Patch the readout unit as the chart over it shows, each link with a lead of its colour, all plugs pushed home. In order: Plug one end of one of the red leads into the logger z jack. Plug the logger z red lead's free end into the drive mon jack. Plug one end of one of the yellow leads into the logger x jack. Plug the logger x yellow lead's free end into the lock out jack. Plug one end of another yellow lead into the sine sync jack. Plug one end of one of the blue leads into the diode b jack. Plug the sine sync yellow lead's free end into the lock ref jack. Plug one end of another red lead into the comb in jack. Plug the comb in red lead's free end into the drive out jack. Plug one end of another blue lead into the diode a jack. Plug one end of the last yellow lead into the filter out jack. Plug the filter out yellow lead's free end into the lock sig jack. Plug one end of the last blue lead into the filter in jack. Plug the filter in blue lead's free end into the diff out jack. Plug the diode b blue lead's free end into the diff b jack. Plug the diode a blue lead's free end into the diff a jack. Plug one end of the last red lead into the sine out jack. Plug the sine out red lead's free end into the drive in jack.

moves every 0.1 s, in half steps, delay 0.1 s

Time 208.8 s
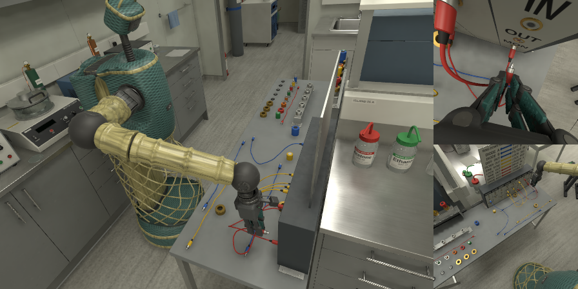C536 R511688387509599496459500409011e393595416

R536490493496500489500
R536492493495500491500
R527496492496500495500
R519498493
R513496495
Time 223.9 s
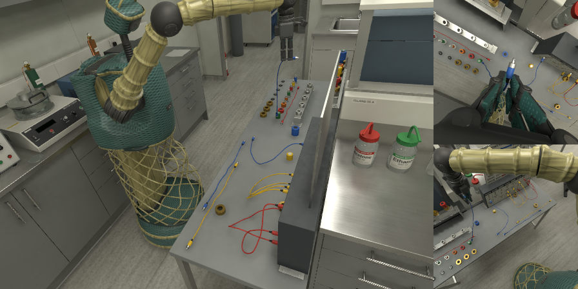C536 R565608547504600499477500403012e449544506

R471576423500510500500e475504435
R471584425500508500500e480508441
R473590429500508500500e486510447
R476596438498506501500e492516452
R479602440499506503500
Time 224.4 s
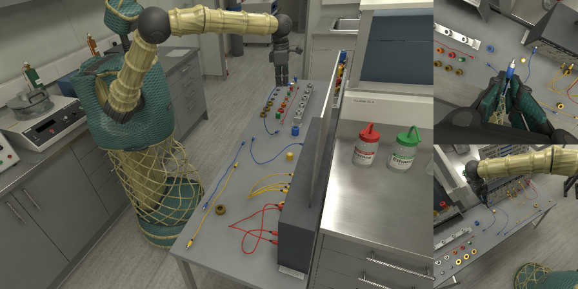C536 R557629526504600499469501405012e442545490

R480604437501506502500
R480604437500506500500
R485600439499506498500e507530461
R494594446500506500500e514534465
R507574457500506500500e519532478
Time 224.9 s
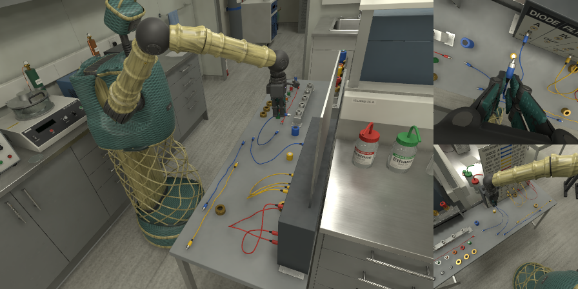C536 R551657509504600499463500407012e442551478

R516554468e522528490
R524534478497504499500e525526497
R530524484e527524503
R537518486500502500500
R537516486
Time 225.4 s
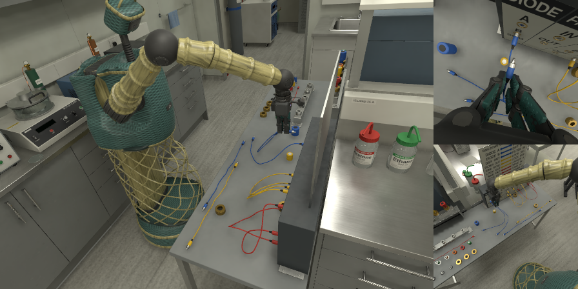C536 R556671501503600498460500409012e449560475

R524508489
hold
hold
hold
hold
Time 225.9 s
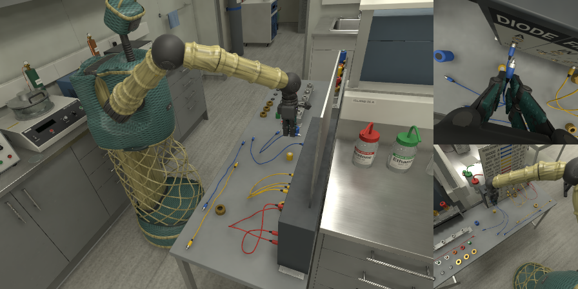C536 R561673498503600499459500409012e452563475

hold
R516498498
R531498497
R530500495
R523502493
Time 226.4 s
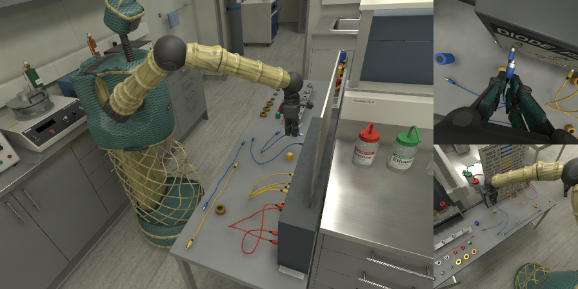C536 R564673498503600499459500409012e454565476

R519498493
R517496494
R517498494
R517498494
R517500494
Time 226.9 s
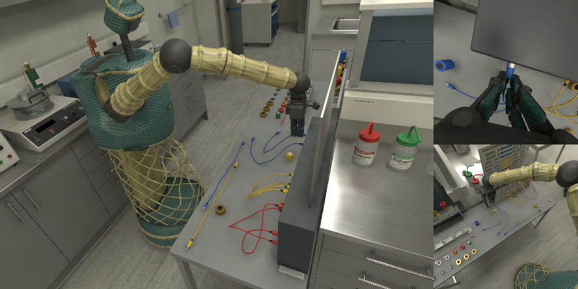C536 R569673496503600499459500409012e458568478

R519500493
R515498494499500496500
hold
hold
R506500498e493498494
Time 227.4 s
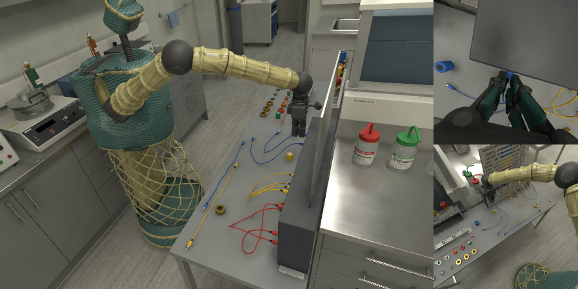C536 R571673496502600499459500409012e459570478

R498500501
hold
R498498501
hold
hold
R501498502500500500511
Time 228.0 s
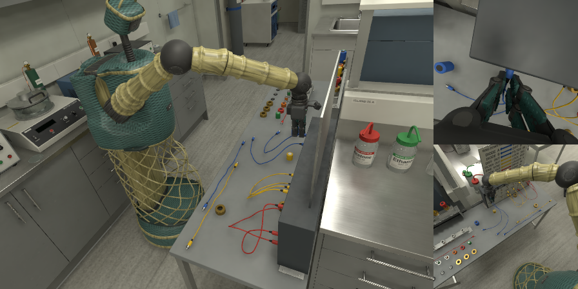C536 R570673496503600499459500409012e458569477

hold
R500498500
R498494501
R491476504
R475460512
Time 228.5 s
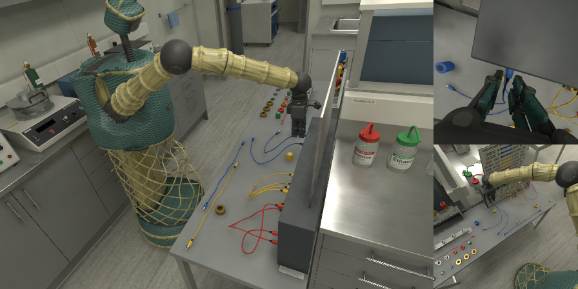C536 R570672496503600499459500409023e458569477

R439460525500498500500
R408474535500492500524e435442480
R388492526500470500500e423454455
R383506507500446500500e418474433
R389516489501430502500e422494421
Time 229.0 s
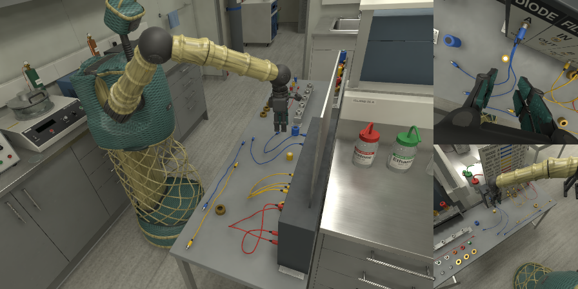C536 R549665502504600499473500404047e444556473

R400520480501424502500e429512416
R408522478501422502500e433524414
R408524478498422501500e432530417
R407530476498422501500e433534421
R408534477501424502500e435540424
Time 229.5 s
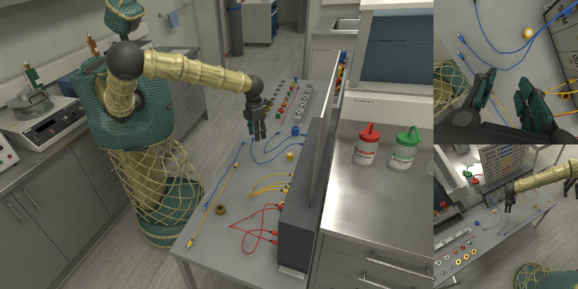C536 R523671496504600501543499409047e423559452

R419536480501436502500e443540436
R433538483498448501500e457536448
R453532488498462501500e471528464
R465528492501472502500e480522476
R460540492501472502500e482526475
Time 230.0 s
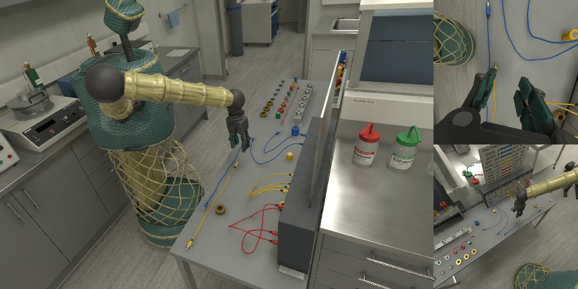C536 R504680491503600503581499441047e409568436

R453554488500466500500e480534469
R464556490500476500500e491530478
R483548496500490500500e507522491
R498528501
R501508502
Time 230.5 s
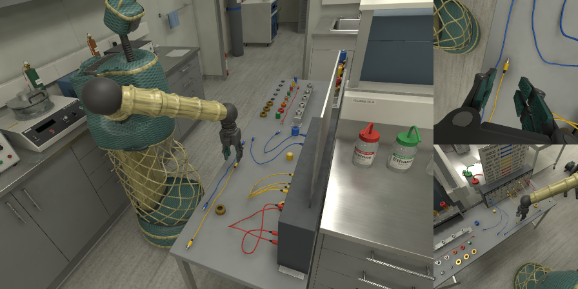C536 R496693489502600504591500459047e406575430

hold
hold
R497522503500500500476
R495544504500502500500
R494556502e526518501
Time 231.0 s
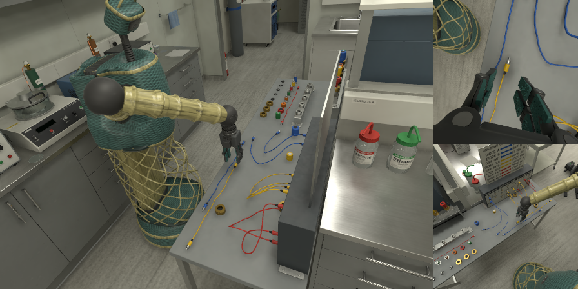C536 R496697490502600504591500458041e407576430

R496556501500502500500e528522500
R496550501e526520501
R500540500e520516501
R500526500e516514502
R501516502500500500477e509506501
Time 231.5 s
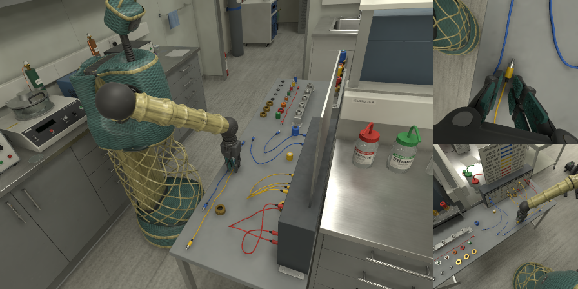C536 R495710490501600504590500457023e414581430

R499508503e504502500
Re502504499
hold
R502500499500502500500
R505476502500506500500
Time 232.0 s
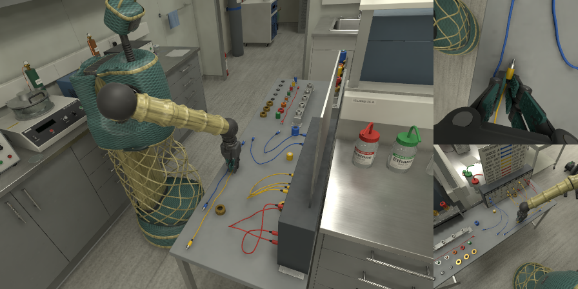C536 R495711490501600504590500457012e415581430

R507442508500510500500e477476502
R511412513499516498500e471464507
R517400517500522500500e475456514
R532396528502528499500e491450527
R547398538502534499500e507446540
